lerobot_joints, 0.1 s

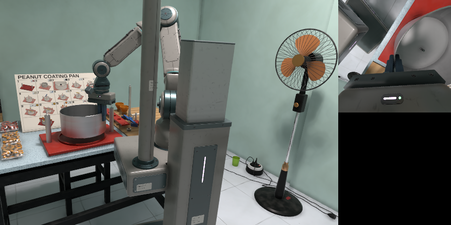R joints -163 -31 -103 133 -43 49 -54, 291 252 125, 0 -1 -100, 58 81 -1, 4. Torso joints 402. Base. Camera -785 360 489, 89 -36 -29, -35 -93 7
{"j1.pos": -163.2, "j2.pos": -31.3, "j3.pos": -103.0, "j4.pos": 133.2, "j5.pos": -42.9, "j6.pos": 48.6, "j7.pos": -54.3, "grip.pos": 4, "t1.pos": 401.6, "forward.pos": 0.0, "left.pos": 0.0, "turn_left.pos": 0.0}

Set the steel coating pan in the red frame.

{"j1.pos": -162.9, "j2.pos": -34.9, "j3.pos": -101.8, "j4.pos": 134.4, "j5.pos": -49.4, "j6.pos": 47.9, "j7.pos": -49.2, "grip.pos": 0, "t1.pos": 401.8, "forward.pos": 0.0, "left.pos": 0.0, "turn_left.pos": 0.0}
